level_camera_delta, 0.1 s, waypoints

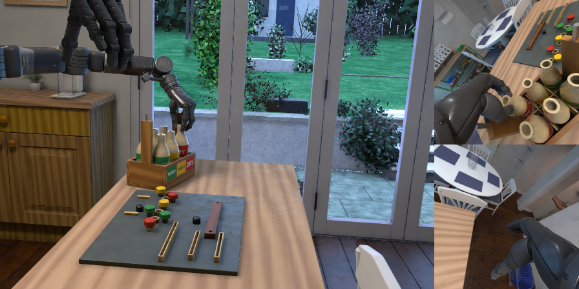R -170 34 662, 0 100 0, 85 0 -53, 96, tips 15 -12 123, 21 106 124, 4 106 125, -13 107 122, -28 104 102. L -116 311 1598, 0 100 0, -80 0 60, 17, tips 15 -29 124, 23 -61 125, 6 -63 125, -10 -42 56, -22 -42 51. Base. Camera 494, 1 23 97, 100 -4 0

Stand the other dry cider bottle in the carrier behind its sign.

R500500500501500500500t500500500 L499518499500500500487t500501500i500499500m500499500r500500500l501501500 B500500500
